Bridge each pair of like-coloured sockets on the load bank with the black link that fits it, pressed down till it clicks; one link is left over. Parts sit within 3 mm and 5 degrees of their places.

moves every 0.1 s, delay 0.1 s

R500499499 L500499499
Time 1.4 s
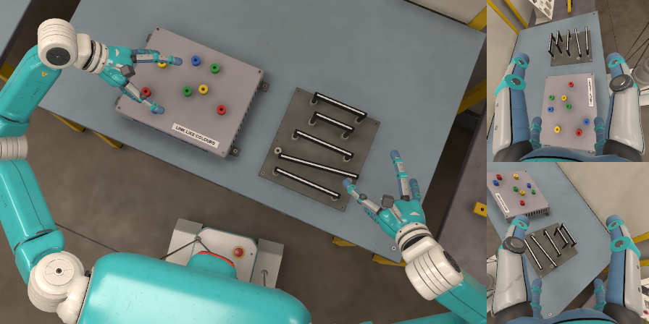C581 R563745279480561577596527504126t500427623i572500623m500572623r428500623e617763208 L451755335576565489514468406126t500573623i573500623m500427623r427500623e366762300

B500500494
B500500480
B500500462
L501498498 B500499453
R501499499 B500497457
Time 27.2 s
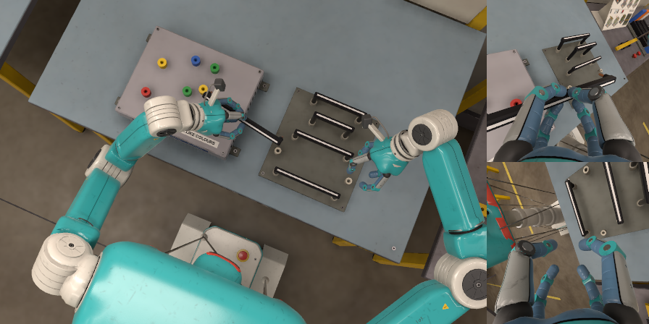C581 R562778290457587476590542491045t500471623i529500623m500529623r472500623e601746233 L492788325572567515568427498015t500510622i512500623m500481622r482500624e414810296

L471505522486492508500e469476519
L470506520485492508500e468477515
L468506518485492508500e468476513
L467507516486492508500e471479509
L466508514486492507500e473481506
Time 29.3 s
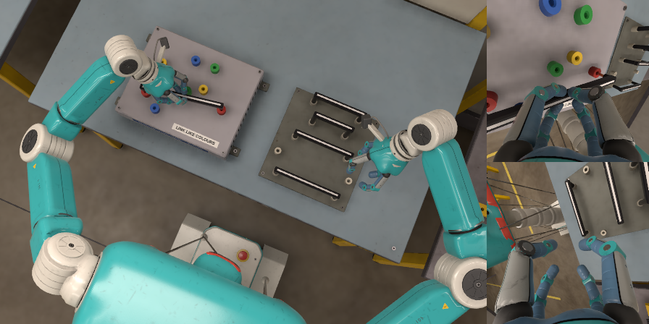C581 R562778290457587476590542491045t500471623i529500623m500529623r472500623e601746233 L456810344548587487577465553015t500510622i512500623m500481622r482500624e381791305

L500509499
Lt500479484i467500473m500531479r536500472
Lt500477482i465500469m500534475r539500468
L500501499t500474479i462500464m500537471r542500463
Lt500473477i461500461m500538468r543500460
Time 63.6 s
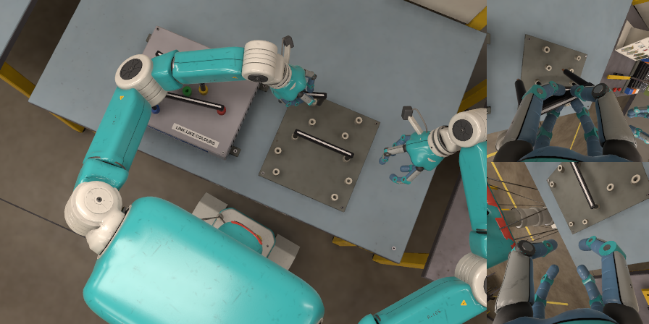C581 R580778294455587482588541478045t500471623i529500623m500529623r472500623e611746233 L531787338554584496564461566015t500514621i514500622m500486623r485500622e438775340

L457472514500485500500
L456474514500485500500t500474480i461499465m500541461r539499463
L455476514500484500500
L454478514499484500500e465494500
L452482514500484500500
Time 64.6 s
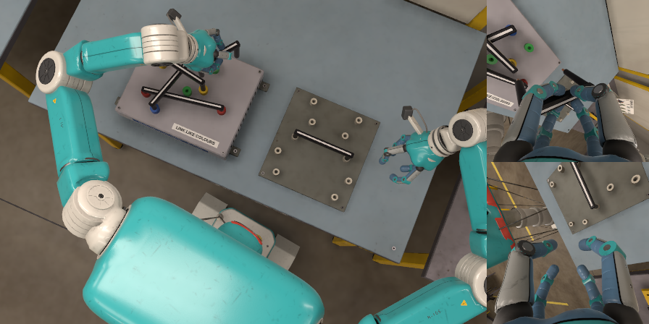C581 R580778294455587482588541478045t500471623i529500623m500529623r472500623e611746233 L478773357548583529512461591015t500514621i514500622m500486623r485500622e393769339

L473537506500489500500i461499465r539499463e468523480
L483541503500491500500i461499465r539499462
L491537500500494500500i461499465r539499462
L496528499500496500500i461499465r539499462
L498516498i461499465r539499462
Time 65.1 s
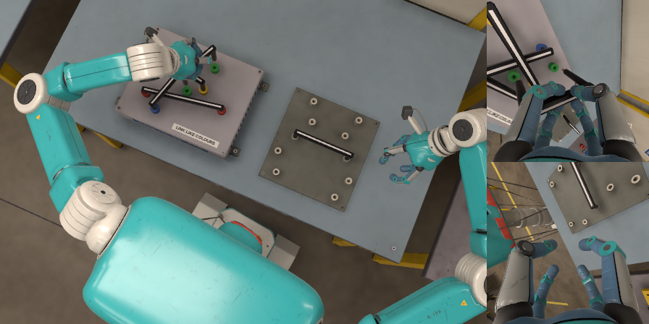C581 R580778294455587482588541478045t500471623i529500623m500529623r472500623e611746233 L469791360543583535499461592015t500514621i514500622m500486623r485500622e382778331

Li461498465m499541461r539499462
Li461498465m499541461r539499462
Li461498465m499541461r539499462
Li461498465r539498462
L499499499497501499500i461498465r539498462
L499500499495502498500i461498465r539498462
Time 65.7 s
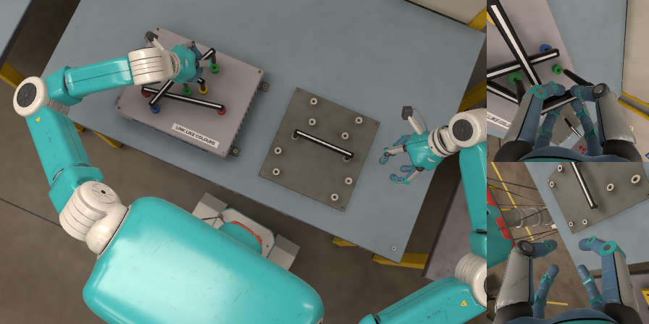C581 R580778294455587482588541478045t500471623i529500623m500529623r472500623e611746233 L469794359543583536498462592015t500514621i514500622m500486623r485500622e381780330

L499501499496501499500i461498465r539498462
L500503499t500474481i462498466m499541461r539498462
L500505499i462498466m499541461r539498462
L500506499i461498466m499541461r539498462
L499508499i461498466m499541461r539498462
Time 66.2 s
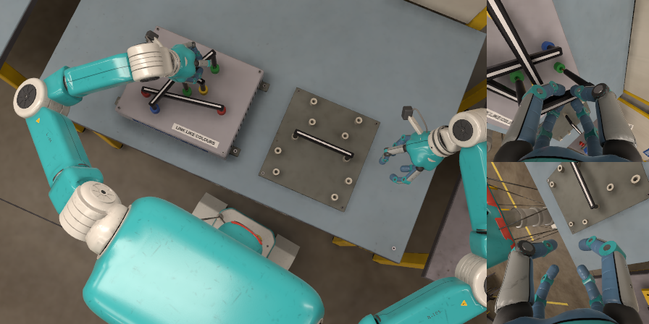C581 R580778294455587482588541478045t500471623i529500623m500529623r472500623e611746233 L469797359544584531499467594015t500514621i514500622m500486623r485500622e381782329

L499510499i461498466m499541461r539498462
L499511499i462498466m499541461r539498462
L499514499i462498466m499541461r539498462
L499514499i462498466m499541461r539498462
L499516499i462498467m499541461r539498462
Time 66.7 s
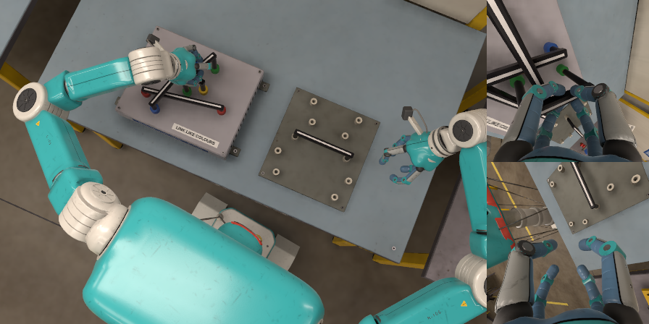C581 R580778294455587482588541478045t500471623i529500623m500529623r472500623e611746233 L469801359545584531498466594015t500514621i514500622m500486623r485500622e379784327

L499513500t500473479i461500464r539500464
hold
L499507501
L499501501
L499498501
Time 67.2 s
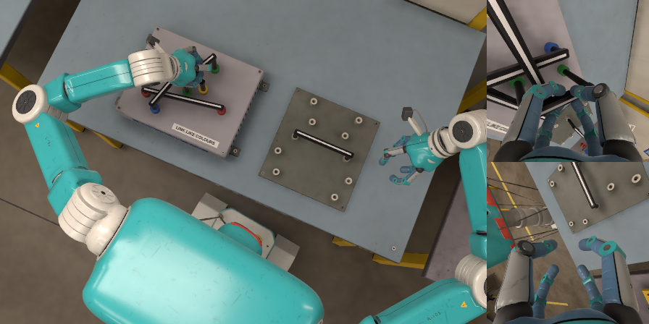C581 R580778294455587482588541478045t500471623i529500623m500529623r472500623e611746233 L469801359545584531499466594015t500514621i514500622m500486623r485500622e379784327

L500496500
L500496500
hold
hold
L500498500t500485491i476500485m500525484r523500485
L500499500t500499500i499500500m500501500r501500500
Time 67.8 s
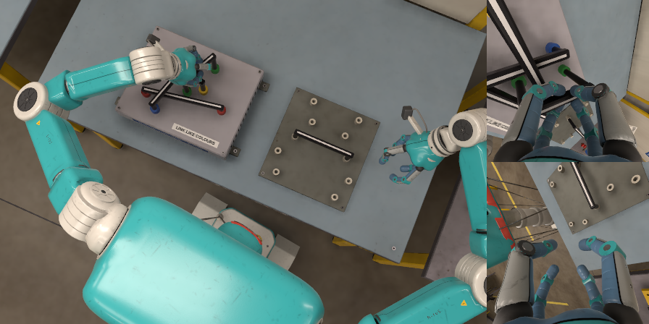C581 R580778294455587482588541478045t500471623i529500623m500529623r472500623e611746233 L469801359544584530499467594015t500514621i514500622m500486623r485500622e380784327

L500497500t500501500i501500500m500499500r499500500
L500495500t500502500i502500500m500498500r498500500
L500487500t500503499i502500499m500498499r497500499
L498477498t500509500i508500500m500491499r492500500
L491470493t500518501i519500499m500481498r483500500
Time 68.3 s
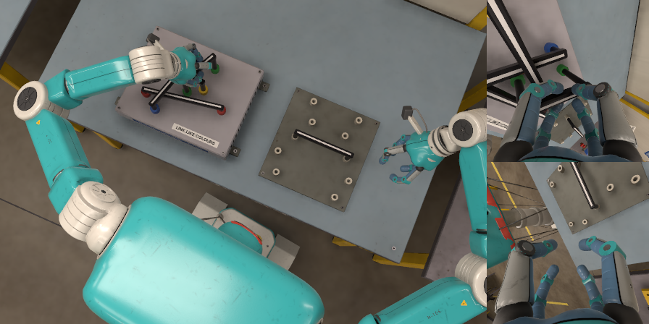C581 R580778294455587482588541478045t500471623i529500623m500529623r472500623e611746233 L469799359545584531499466594022t500517622i518500623m500481624r482500622e380782328

L485467488t500521502i523500500m500477499r479500501
L479467484t500515501i517500500m500484500
L475468481
L472470480t500503500
L473472480
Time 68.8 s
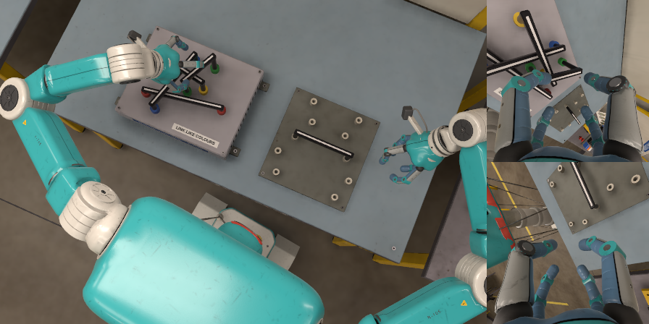C581 R580778294455587482588541478045t500471623i529500623m500529623r472500623e611746233 L459781352545584531498466594066t500540623i540500623m500460623r461500623e371770326

L478475484
L485478489e494492496
L492487494e499495499
L498495498e500499500
hold
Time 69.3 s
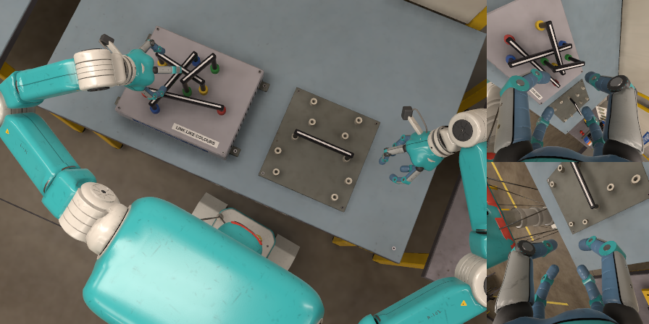C581 R580778294455587482588541478045t500471623i529500623m500529623r472500623e611746233 L450771346545584531498466594067t500540623i540500623m500460623r460500623e367766323

hold
hold
hold
hold
hold
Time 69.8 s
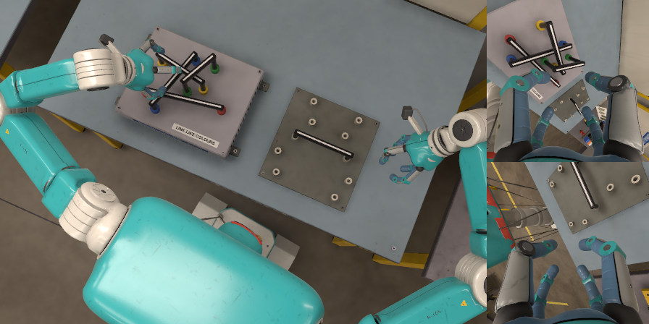C581 R580778294455587482588541478045t500471623i529500623m500529623r472500623e611746233 L450771346545584531498467594067t500540623i540500623m500460623r460500623e367766323

hold
hold
hold
hold
hold
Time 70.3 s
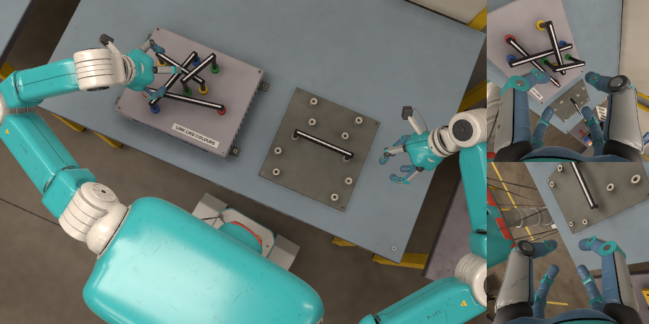C581 R580778294455587482588541478045t500471623i529500623m500529623r472500623e611746233 L450771346545584531498467594067t500540623i540500623m500460623r460500623e367766323

done
